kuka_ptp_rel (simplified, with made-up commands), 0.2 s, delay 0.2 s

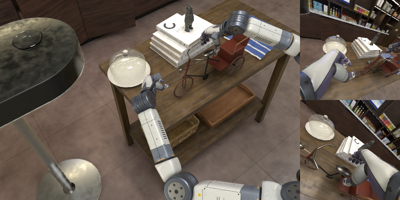R joints 92 16 -67 61 52 -81 41, 749 -94 229, 7 0 -100, 100 0 7, 66, tips 15 6 125, 21 87 126, 4 87 125, -12 88 122, -27 88 109. L joints 64 37 -36 70 88 -60 33, 723 191 199, 0 -82 -58, -100 0 0, 10, tips 15 -29 124, 15 -64 125, 6 -44 75, -10 -40 66, -21 -39 59. Torso joints 644. Base. Camera 68 659 1064, 55 -33 -77, -58 -81 -7

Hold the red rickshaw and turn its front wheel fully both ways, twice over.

R: PTP_REL {A1 -1.99, A2 0.56, A3 -0.34, A4 1.24, A5 -1.15, A6 1.17, A7 0.96}
R: GRIP(55.3)
R: SET_thumb({thumb_x 0.1, thumb_y 1.8, thumb_z 0.0})
R: SET_index({index_x 0.0, index_y -1.6, index_z 0.0})
R: SET_middle({middle_x 0.0, middle_y -3.1, middle_z 0.0})
R: SET_ring({ring_x 0.0, ring_y -3.1, ring_z 0.0})
R: SET_little({little_x 0.0, little_y -3.3, little_z 0.2})
L: GRIP(10.1)
